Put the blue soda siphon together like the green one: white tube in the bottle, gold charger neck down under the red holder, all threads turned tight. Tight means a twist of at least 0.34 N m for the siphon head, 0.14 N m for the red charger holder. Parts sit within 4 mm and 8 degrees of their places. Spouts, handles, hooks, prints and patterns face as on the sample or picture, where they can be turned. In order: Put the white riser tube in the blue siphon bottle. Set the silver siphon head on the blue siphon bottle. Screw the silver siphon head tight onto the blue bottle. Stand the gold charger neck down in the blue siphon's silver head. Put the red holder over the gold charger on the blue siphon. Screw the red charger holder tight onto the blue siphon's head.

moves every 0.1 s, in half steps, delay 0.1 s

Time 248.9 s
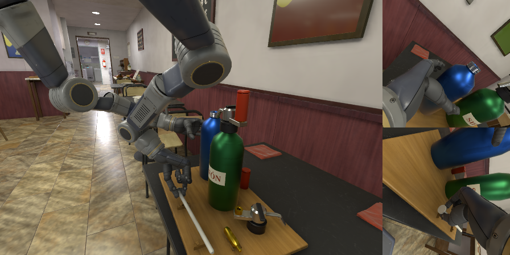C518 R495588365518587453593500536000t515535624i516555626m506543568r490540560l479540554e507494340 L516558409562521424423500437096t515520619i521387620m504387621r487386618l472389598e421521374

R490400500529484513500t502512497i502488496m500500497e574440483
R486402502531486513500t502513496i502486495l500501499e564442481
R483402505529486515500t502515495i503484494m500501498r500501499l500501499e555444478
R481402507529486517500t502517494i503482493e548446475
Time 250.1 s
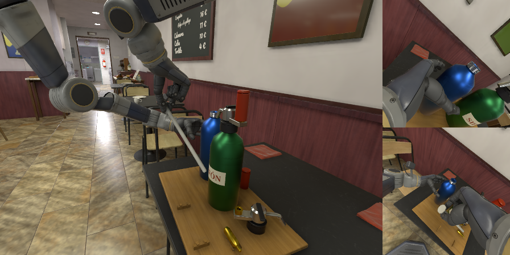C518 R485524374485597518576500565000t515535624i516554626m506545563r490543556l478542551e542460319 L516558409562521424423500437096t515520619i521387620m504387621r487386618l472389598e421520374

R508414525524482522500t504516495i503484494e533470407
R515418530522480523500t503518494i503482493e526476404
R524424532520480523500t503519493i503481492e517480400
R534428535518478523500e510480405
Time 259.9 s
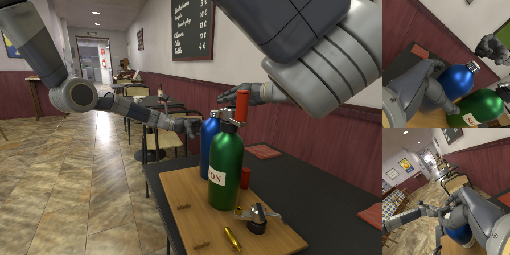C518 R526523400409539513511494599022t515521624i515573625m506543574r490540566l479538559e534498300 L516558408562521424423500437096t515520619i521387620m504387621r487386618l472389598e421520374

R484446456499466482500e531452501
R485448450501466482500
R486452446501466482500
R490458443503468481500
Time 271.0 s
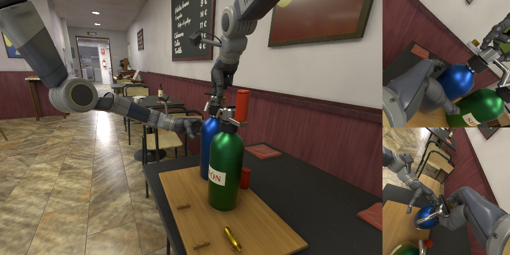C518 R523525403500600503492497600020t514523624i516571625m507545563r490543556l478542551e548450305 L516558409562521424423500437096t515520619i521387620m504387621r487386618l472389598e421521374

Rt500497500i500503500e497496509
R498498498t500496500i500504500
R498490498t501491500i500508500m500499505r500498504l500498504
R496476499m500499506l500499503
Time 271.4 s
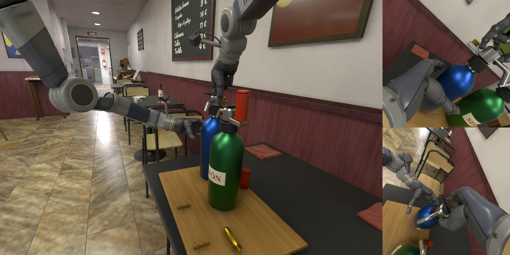C518 R523525403501600502493498600027t513519624i516575625m507545563r490543556l478542551e548449305 L516558409562521424423500437096t515520619i521387620m504387621r487386618l472389598e421520374

R496464499i499504500m500500506r500498507l501498506
R497456496m500500506r500499504
R497456496t501500500m500499505r500500504l500500503
R498472498i500501500r500500502l500500502
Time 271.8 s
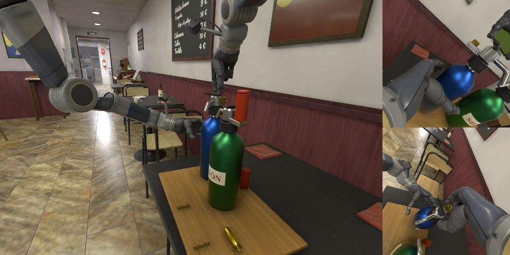C518 R522517403501600503493497600035t514512624i515581625m507544572r490541563l479539557e548446304 L516558409562521424423500437096t515520619i521387620m504387621r487386618l472389598e421520374

R498490498r500500502
Rm500500501r500500502
Rl501500501
Rr500499501
hold
Rt504502501i500504500m500500501
Rt528516499i501516499m499499515r500499505l500500501
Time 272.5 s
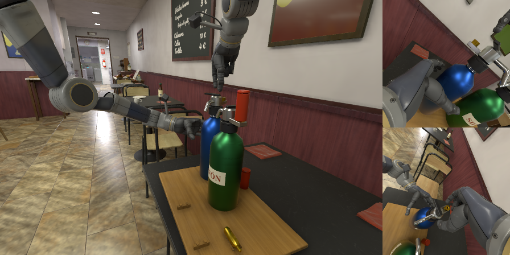C518 R522514403501600503493497600035t515512624i515581625m507543574r490540566l479539559e548444303 L516558409562521424423500437096t515520619i521387620m504387621r487386618l472389598e421520374

Rt549539487i505537491m497529545r498510535l500499513
Rt549560469i507547481m497581544r494552553l492520540
Rt521568456i509542475m499601513r493596529l481562538
Rt492555461i507523482m501575485r495587499l480581509
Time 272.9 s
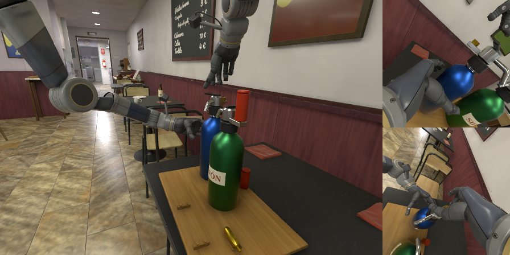C518 R522515403501600503493497600033t565548613i519618617m504573622r488551604l479540578e548444303 L516558409562521424423500437096t515520619i521387620m504387621r487386618l472389598e421520374

Rt484531478i505510490r499548482l488557489
Rt490511493i502502498m500506495r500513491l498521488
Rt496497506i502494506m500481511r500493505
Rt492488514i502481516m500424514r503451517l503477512
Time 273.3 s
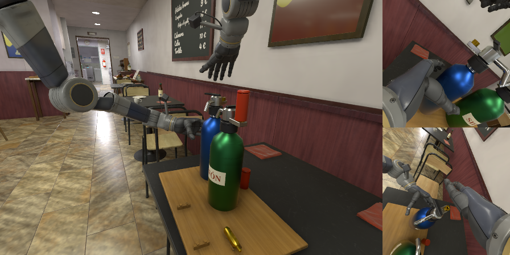C518 R522514403501600503493497600028t560602575i527642599m504647608r483638604l460617591e548444303 L516558409562521424423500437096t515520619i521387620m504387621r487386618l472389598e421520374

Rt483482517i502476518m501398476r506408493l513436506
Rt478484512i502481512m501423442r506415452l517424472
Rt482488508r504455440l512449452
Rt490495501i500492504l507485463
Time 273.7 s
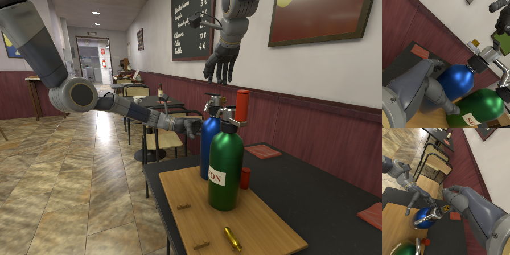C518 R522515403501600503493497600000t542585593i529618617m505543590r489546598l471552595e548444303 L516558409562521424423500437096t515520619i521387620m504387621r487386618l472389598e421520374

Rt496497500i499494503m500500493l503500487
Rt500498499r500500496l501501495
R498498500496500499500t500498500e496490511 L505498491
R498498500492500499500 L517500479
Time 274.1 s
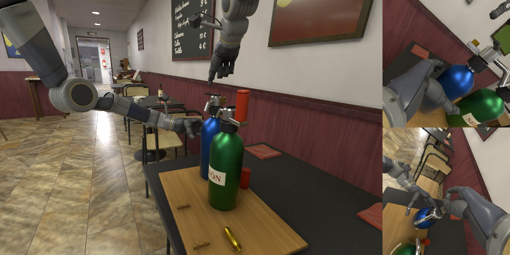C518 R522514403501600503493497600000t533580594i529610621m505540564r490538560l478537557e548444303 L516558409562521424423500437096t515520619i521387620m504387621r487386618l472389598e421520374

R498496500490500500500 L523500472
R502496498486500498500 L526500473498500500500
R503498495484500499500 L523500478t500494503i500506503m500505503r500505503l500508506
R505498495482500499500 L514500485
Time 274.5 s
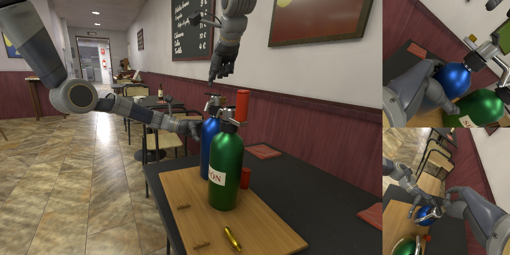C518 R523514403501600494493506600000t533578594i529610621m505540564r490538558l478537555e547442307 L521559404562521424422500437096t515520619i521387620m504387621r487386618l472389598e422521372

R506498497482500499500 L507498491t500494503i500506503m500505503r500505503
R506500497482500499500 Lt500496502i500504502m500505502r500505502
R506506497482500499500 Lt500499500i500499500m500505501r500505501
R502510500484500499500 L498498498t500502499m500505500r500505500l500499499
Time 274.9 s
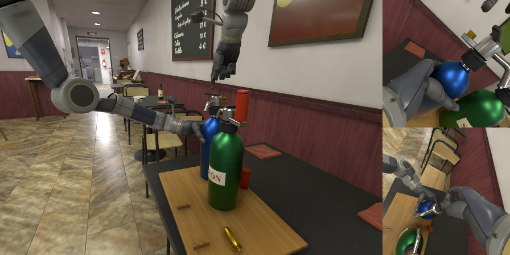C518 R525514402502598480493520598000t533578594i529610621m505540564r490538558l478537555e545442312 L524559402562521424423500437096t515514622i521392623m504393625r487392621l472397603e423520372

R500514498487500498500 Lm500505500r500505500l500497498
R498518498491500497500 Lt500502499m500505500r500505500l500496498
R496520499494500499500 Lm500505500r500506500l500497498
R498520498 Lm500505500r500505500
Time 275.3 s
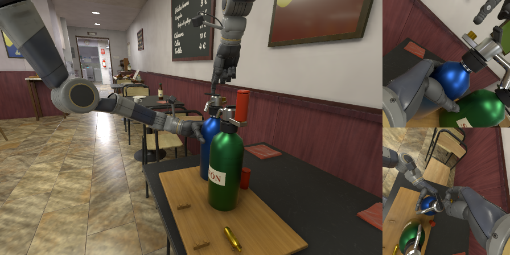C518 R525518401503595470493530595000t533578594i529610621m505540564r490538558l478537555e543443317 L524559402562521424423500437096t515516621i521391623m504400625r488399621l472394601e423520372

R500520498e497508509 Lm500505500r500506500
R502518498 Lm500501500r500506500
R504512499 L498496498t500483504i500510503m500504500r500500501
R506508499 L498496500t501464504i500520505m500509500r500498500l500501501
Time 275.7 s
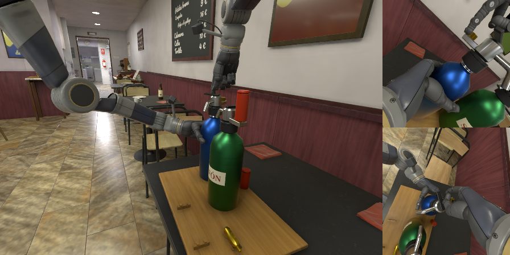C518 R526522401503595469493531595000t533578594i529610621m505540564r490538558l478537555e543445319 L524559402562521424423500437096t515516621i521391623m504404625r488405621l472393600e423520372

R508506499 L498496502t502450501i499527505m500513500
R512504498 Lt502457500m500516499r500509501
R517500495 L498498502t502452499i499530502m500525497r501511501l500501501
R528498487 Ll500501501
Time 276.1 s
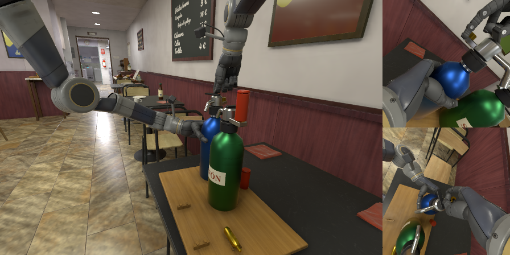C518 R528524401503595469493531595000t533578594i529610621m505540564r490538558l478537555e543446318 L524559402562520424422500437089t515505624i520398625m504404626r487403621l472394601e423520372

R538498473 Lt502451499l500502501
R545500454e517500458 Lt501449498i500523501l500502501
R533500435e519490446
R511500425
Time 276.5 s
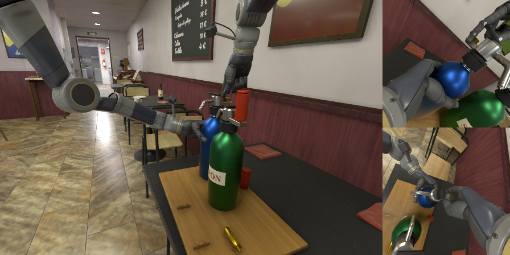C518 R536524396503595469493531595000t533578594i530612620m505540564r490538558l478537555e546447312 L524559402562521424422500437087t516507624i520404626m504405626r487404622l472397603e424520372

R481500428i499496502 Lr500510501l500499499
R457500439
R438500458i500495502e501480482
R426500482e495478509
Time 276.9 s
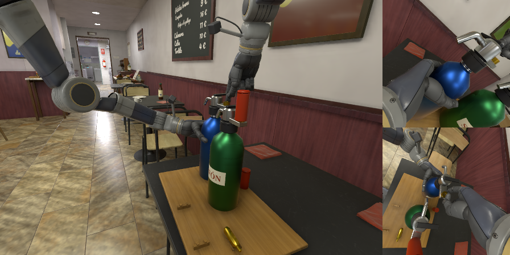C518 R534524381503595469493531595000t533578594i528612621m505540564r490538558l478537555e549443299 L524559402562521424422500437086t515506624i521404625m504405626r487404622l472396602e424520372

R424500509i501497501e490484536
R429500535
R447500556i503501500
R472500570
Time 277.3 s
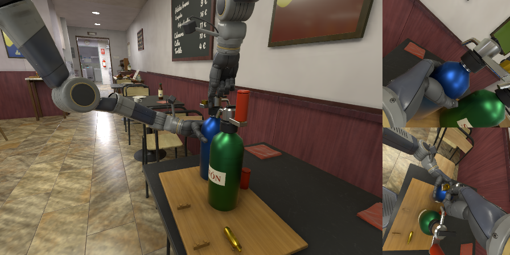C518 R519524382503595469493531595000t533578594i527606623m505540564r490538558l478537555e547440305 L524559402562520424423500437086t515506624i520404625m504405626r487404622l472396602e424520372

R498500571i502502499e482522558 Lt500451499l500499500
R526498567i501505498e484520545
R550500552e489524530
R566500531m500501501e497522509 Li501522502l501502501
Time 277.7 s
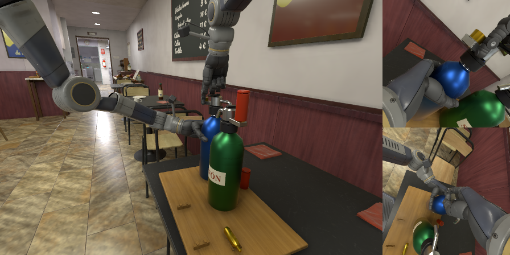C518 R518524397503595469493532595000t533578594i530605623m505540563r490538558l478537555e543444318 L524559402562520424422499437087t516506624i520404625m504405626r487404622l471394601e424520373

R574500503i499505498
R573500477 Lt497450498
R557500454i498503499
R540498436e521492444
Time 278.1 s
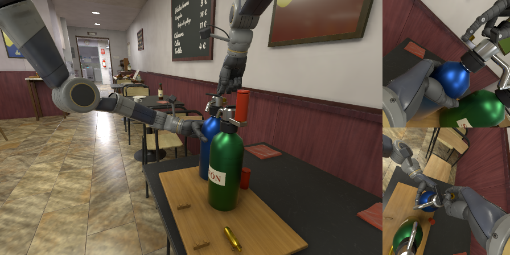C518 R533525399502595469492531595000t533578594i531612620m505541564r490538558l478537555e544448316 L524559402561521424422499437087t516506624i520403625m504405626r487404622l472396603e424520372

R514498427i497498501e518482440
R485500425
R458500436
R439500454i500495502
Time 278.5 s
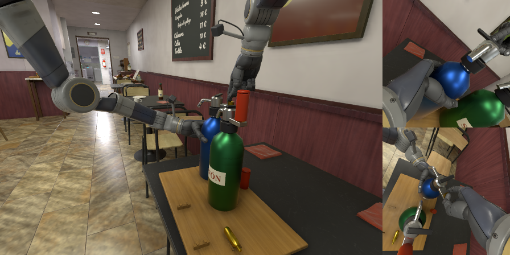C518 R537525385503595469493531595000t533578594i528615619m505541564r490538558l478537555e549445302 L524559402561521424422500437087t514506624i521404625m504405626r487404622l472397603e423520372

R433500477i501494502e498484500
R439500498i501494502e494482521
R457500508i502496501e496494521
Re498502513
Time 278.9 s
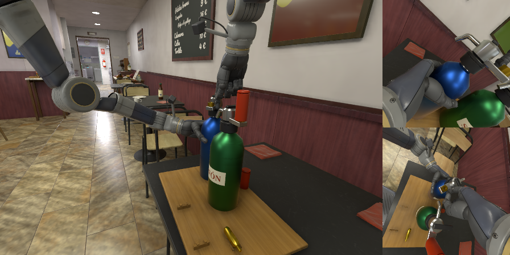C518 R524525379503595469494531595000t533578594i526608622m505541564r490538558l478537555e548441300 L524559402562521424422500437087t514506624i521404625m504405626r487404622l472397603e424520373

R494498501i503499500
Ri503502500 Lt500451499r501511501l500499500
Ri503503499
R488498502i503504499
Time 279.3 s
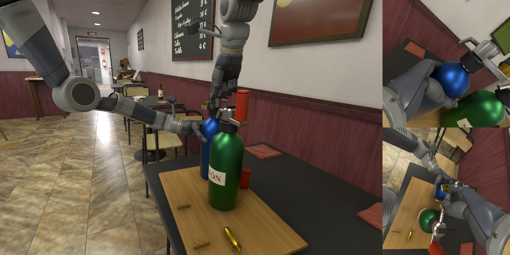C518 R522525379503595469493531595000t533578594i528606622m505541564r490538558l478537555e548441301 L524559402562520424422500437087t514506624i521404625m504405626r487404622l472396602e424520373

R475498508 Lr501510501l500503501
R466500526i502504499
R464500547i502503499 Lt501451499l500503502
R476500563i502504498e482510560 Lr500510501l499504502
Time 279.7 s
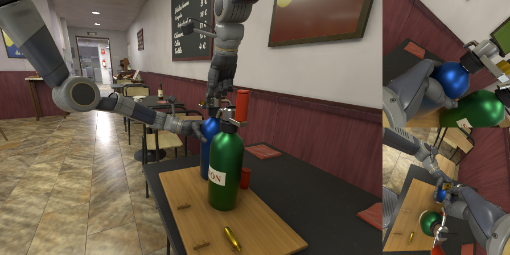C518 R518525382503595469493531595000t533578594i529608622m505541564r490538558l478537555e547441305 L524559402562520424422500437087t514506624i521404625m504405626r488404622l473401605e424520373

R496500568i501504498
R521498563
R541500552
R556500533i499504499
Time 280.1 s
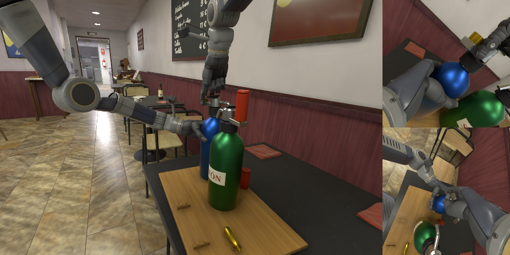C518 R517525396503595469493532595000t533578594i531609621m505540564r490538558l478537555e543444317 L524559402562520424422499437086t515506624i520404625m504405626r487404622l472404607e424520373

R567500513i498503499e502512498
R567500490
R562500469i497501499
R546500451i497500500
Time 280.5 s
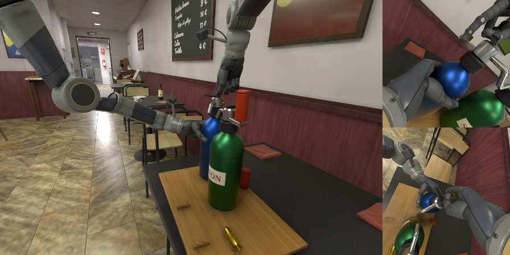C518 R531525400502595469492531595000t533578594i531613620m505541564r490538558l478537555e544448317 L524559402561521424422499437086t516506624i521404625m504405626r487404622l472404607e424520372

R529498436i497498501 Lt498452499
R506498432i498498501e516486442
R482500434i498497501e511478447
R461500442i499496502e507480458
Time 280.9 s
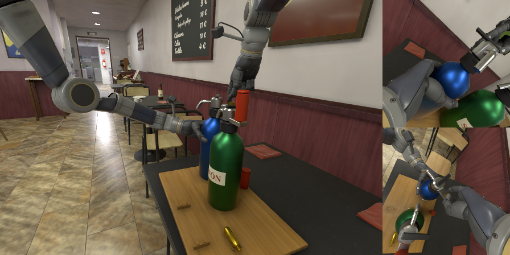C518 R538525387503595469493531595000t533578594i528615619m505541564r490538558l478537555e548447304 L524559402561521424422500437086t515506624i521404626m504405626r487404622l472404607e424520372

R446500457e502482477
R433500477i501495502
R429500498i501493503
R433500522i502494502
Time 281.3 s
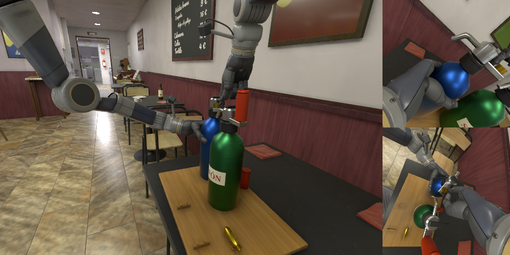C518 R528526378503595469494531595000t533578594i526612620m505541564r490538558l478537555e549442298 L524559402562521424422500437087t514506624i521404626m504405626r488404622l472404606e424520372

R442500543i503497501e486502559
R459500558i503500500e483506564
R481498566i504502499e482514560
R503498566e484522549
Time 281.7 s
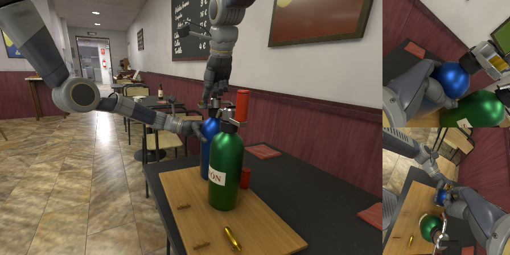C518 R516526386503595469493531595000t533578594i527604623m505541564r490538558l478537555e546442309 L524559402562520424422500437087t514506624i521404626m504405626r488404622l472404606e424520372

R527500560m500500499e485522541
R538500544i500504499
R539498524i500505498
R528496511i499506498
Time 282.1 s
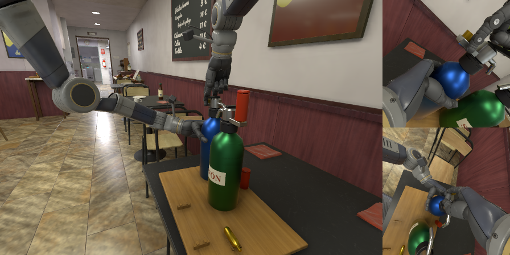C518 R520526399502595468493532595000t533578594i531605623m505541564r490538558l478537555e543447318 L524559402562520424422499437086t514506624i521404625m504405626r487404622l472404607e424520372

R513494502i499506498
R500488498i498504499
R493478497i498503499 Lt500452499i500521501l500502501
R491468497i497501500
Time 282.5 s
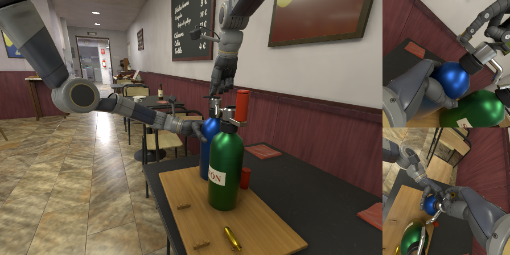C518 R524525401502595469493531595000t533578594i531611621m505541564r490538558l478537555e543447318 L524559402562521424422499437086t514506624i521404626m504405626r487404622l472404606e423520372

R491460495i499499500
R493458497i500498501e498474498 Lm500524497l500504502
R496462499i500498501
R498474498
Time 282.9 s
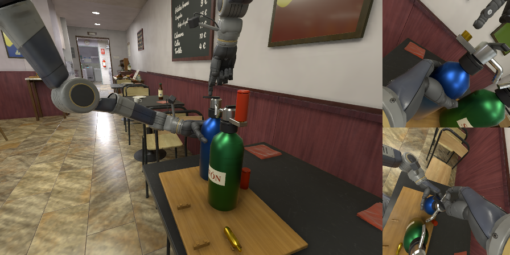C518 R523517400503595469493531595000t533578594i529611621m505541564r490538558l478537555e543443317 L524559402562521424422500437086t514506624i521405625m504405626r487404622l472404607e423520372

R498490498i500499500
R498496498
hold
hold
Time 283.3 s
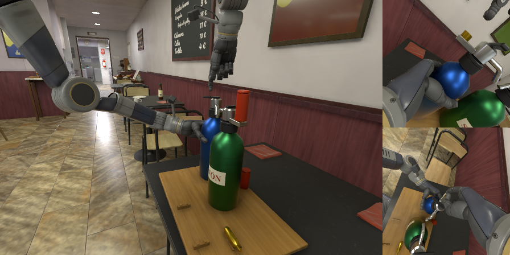C518 R522513400503595469493531595000t533578594i528610621m505541563r490538558l478537555e543441317 L524559402562521424423500437086t515506624i521405625m504405626r487404622l472405607e424520372

Rt500498502
Rt499484516i496499501m500500502r500500501
Rt493453531i491498502m501501505r500500502l500500501
Rt488426527i489496502m501501507r500501505l501501502
Rt487435514i492496502m501501506l501501502
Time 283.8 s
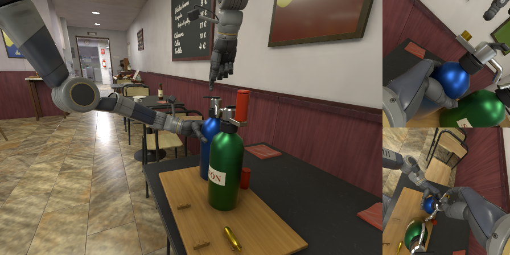C518 R522513400503595469493531595000t531561612i524609622m505541566r490538559l478537555e543441317 L524559402562521424423500437086t515506624i521405625m504405626r487404622l472405607e424520372

Rt488453499i495498501m500502505l501500502
Rt493477496m500502504r500501502
Ri499499500l501500501
hold
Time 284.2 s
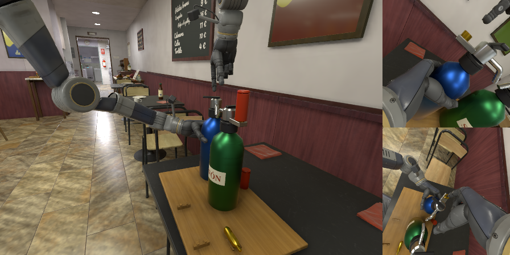C518 R522514400503595469493531595067t516492624i515605624m506543573r490539564l479538558e543441317 L524559402562521424423500437086t515506624i521405625m504405626r487404622l472405607e424520372

R498500498504496497500t500508501i500495501r500501502l500501502
R496500499507490491500t500509501i500495501
R496500499512484486500t500508501i500497500l500501501
R494500499517480481500i500501499
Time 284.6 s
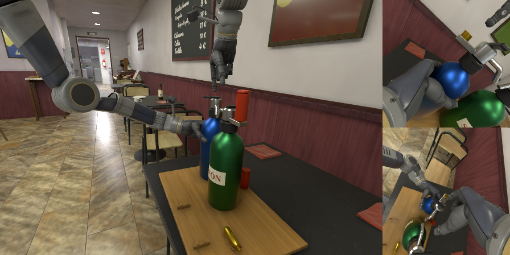C518 R523514400507596471490529595060t516495624i515596626m506543574r490540566l479538559e543440316 L524559402562521424423500437086t515506624i521405625m504405626r487404622l472405607e424520372

R492502499519478478500i500503498 Lt500453499i500520501l501504501
R492504499521478478500i500504498e502486487
R492506501521480480500 Ll501502501
R492506503523480480500i500507498 Ll501507503
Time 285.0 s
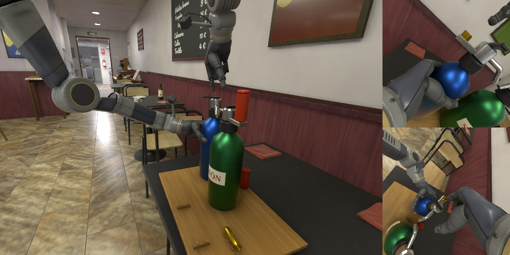C518 R522514401525596488478518596055t515498625i515593627m506543574r490540566l479539560e544438313 L524559402562521424423500437086t515506624i521405625m504405626r487404622l472405607e424520372

R494510503523480480500t500510501i500498500m500500499r500500499l500500499
R494512501523480480500t499500500i500505498m500501500r500501500l501500500 Ll500504502
R492514501521482482500i500504498m500500501r500500501
R494518499518486485500t500495499m500500501r500500501l500500501 Lt498453499l501505502
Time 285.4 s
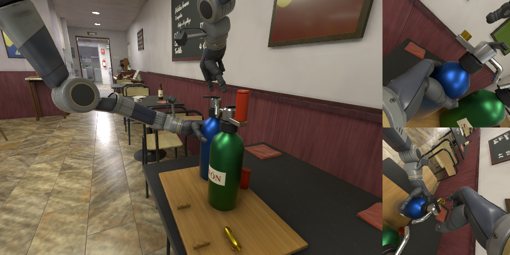C518 R522516403540591509465506594049t515503625i516590628m506544574r490540566l479539559e545438310 L524559402562521424423500437086t516506624i521405625m504405626r487405622l472406607e424520372

R496524499512490490500i499505498e506534497
R498532500e503530504
R498534500i500505498
R498532500500504500500t500508501i500502500m500500499r500500499l500500499
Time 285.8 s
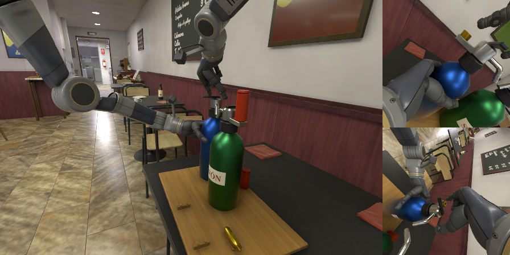C518 R521522403545587521459500591055t515498624i515593627m506543575r490540566l478539560e547445308 L524559402562521424423500437086t516506624i520405625m504405626r487405622l472406607e424520372

R498526498500508500500t501523501i501486502m500500497r500500497l501500497
R498518500500512498500t500499500i500504498m500500499r500500499l501500500
R498508500500522498500m500500501r500500501
R498502502500532500500 Lt497454499
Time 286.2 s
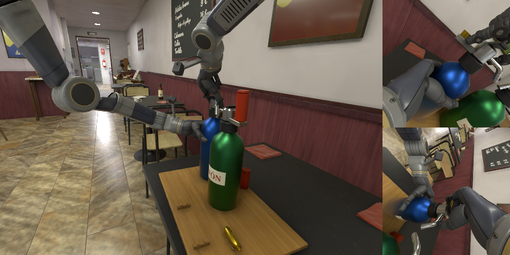C518 R521528403547587518464500593039t515511626i516587628m506544573r490540564l479539558e547452310 L524559402562521424423500437086t516506624i520405625m504405626r487405622l472406607e424520372

R498500502500536500500e487518533
R498500502500538500500
R499498504500538498500i499506498
R501500504500538498500t502510501i499498500m500500499r500500499l500500499
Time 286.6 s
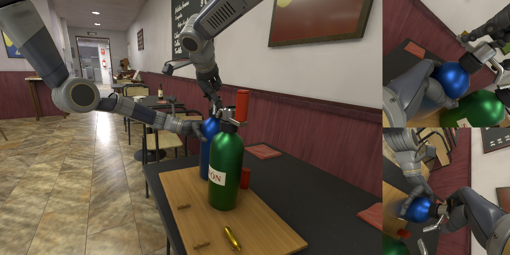C518 R521528404549587506489500599054t514499625i516593627m506544574r490540566l479539560e544457316 L524559402561521424422500437086t516506624i520405625m504405626r487405622l472406607e424520372

R500500502500540500500t503524500i500484501m500500497r500500497l500500497
R500500502500540500500t504537497i500470500e477510541 Lt496454499
R500500502500536498500t505534497i500470499m500500497r500500497l501500497
R502502500500532498500t507520498i499481498m500500497r500500497l501501497
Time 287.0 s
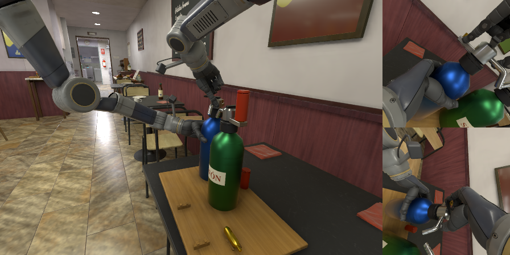C518 R521528404549587492517500599037t509512625i518584629m506544572r490540564l479539557e540460324 L524559402561521423421500438086t514507623i521406626m504406626r487405622l472406607e424520373

R504502497500526500500t508511499i498493499m500500497r500500497
R503502495498520500500t509506500i498498499m500500497r500500497l500500498
R505504495498516498500t509502500i497500499m500500497r500500497l500500498
Rt509494501i496504498m500500497l500500498
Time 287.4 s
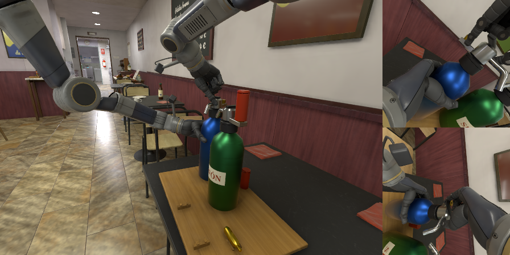C518 R521528404547587484533500594029t506518624i519580629m506544568r490540560l479540554e537462329 L523559402560521423421499439086t514507623i521406626m504406626r487405622l472406607e424520373

Rt510491501i496507498m500500497r500501498l500501498
Rt510489501i496508498
Rt510489501m500501499r499502499l500501500 Li500518501l500505502
R503502495500498500500t509491501i498506499m500501501r499501501
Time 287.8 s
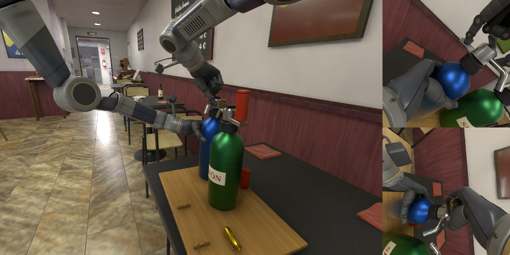C518 R521528404547587482536500593037t506512624i519584627m506544565r490541558l479540552e536462329 L523559402560521423421499439086t514507623i521406626m504406626r487405622l472406607e424520373

R503502495500486500500t509491501i498507500m500500504r500500503l500500502
R501498494500478498500t507490500i498509499m500500506l501499505
R499492494500476498500t505492499i498508499m500500506r500499507l500499504e516486477
R499482496500476500500t502494499i497506498m500500506e515478479
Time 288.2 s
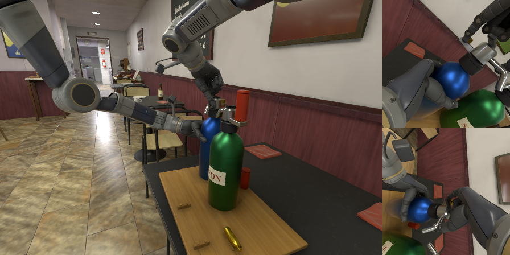C518 R521528404549586487526500596053t513501625i518593626m506544568r490541560l479540554e538461326 L523559403561521424422500437086t514507623i521405625m504406626r487405622l472406607e424520373

R498472498500482500500t501497500i498503500l500500502e515478479
R498464498500488500500t500499500i499501500r500500502e511478484
R498460498500492500500i500499500l500500502e508476488
R498468498e505482493
